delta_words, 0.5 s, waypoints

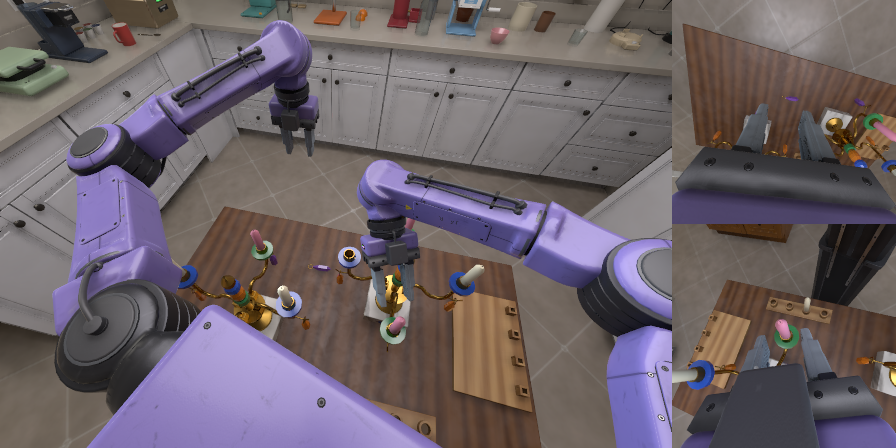R 114 481 176, 15 72 -67, -98 1 -21, 44. L -87 402 516, 0 100 0, 99 0 -17, 42. Base. Head 29 54. Camera 808, 0 81 58, 100 0 0

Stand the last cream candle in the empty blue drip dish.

R left 20 up 35 near 85 tipaway 4 cw 32 close 1 L right 1 up 1 near 1 B500500500 E499500
